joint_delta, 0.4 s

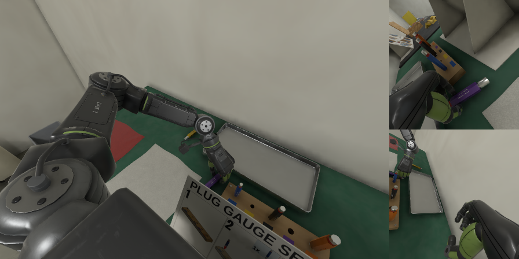R joints 120 84 -102 104 121 -66 -32, 433 -342 305, 11 13 -98, 63 76 18, 17, tips 17 24 106, 17 69 107, 6 43 74, -10 40 66, -22 39 59. L joints 83 53 -111 107 115 -44 -67, 367 150 17, -1 0 -100, 20 98 0, 9, tips 15 -30 124, 15 -65 125, 6 -44 74, -10 -40 66, -22 -39 59. Torso joints 463. Base. Camera 87 47 582, 55 41 -73, 60 -80 0

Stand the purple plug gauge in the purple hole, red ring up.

R500500500501500500500500i500501499m500500500r500500500l500500499 L530524511539496477532491t500491498i501508498m500500495r500500495l501499495 B500500500
